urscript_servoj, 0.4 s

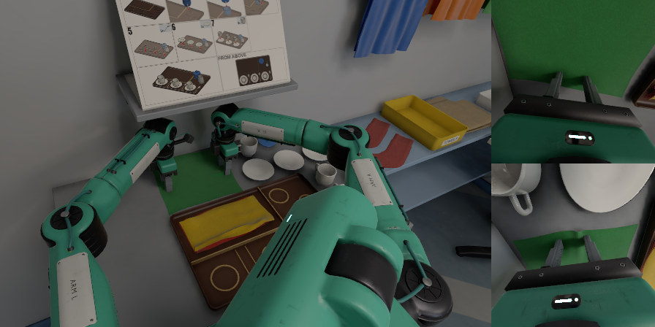R joints 95 28 -101 66 -83 84 -53, 740 -215 13, 0 0 -100, -100 -1 0, 43. L joints 87 2 -86 48 85 -91 -43, 744 -12 13, 0 0 -100, -100 0 0, 42. Torso joints 475. Base. Camera -21 170 774, 64 -40 -65, -47 -88 8
servoj([1.6558, 0.4898, -1.7636, 1.1559, -1.4444, 1.4611, -0.9240]) # right
rq_move(156) # right
servoj([1.5215, 0.0305, -1.4923, 0.8433, 1.4788, -1.5930, -0.7589]) # left
rq_move(157) # left
set_torso([0.475])
set_base([0.000, 0.000, 0.0000])

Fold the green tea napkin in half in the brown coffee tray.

servoj([1.6520, 0.4883, -1.7649, 1.1529, -1.4450, 1.4580, -0.9257]) # right
rq_move(174) # right
servoj([1.5195, 0.0311, -1.4935, 0.8437, 1.4782, -1.5926, -0.7593]) # left
rq_move(173) # left
set_base([0.000, 0.000, 0.0001])
